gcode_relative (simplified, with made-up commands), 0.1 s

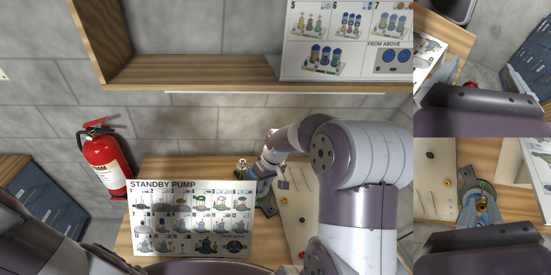R 389 -198 185, 1 0 -100, -33 94 0, 24. L 135 387 178, 0 -1 -100, -30 95 -1, 94. Base. Camera 21 3 769, 72 1 -69, 1 -100 0

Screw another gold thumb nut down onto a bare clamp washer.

T1 G91 G1 X0.4 Y0.3 Z-0.5 A0.1 B-0.1 C-11.2 S0.3
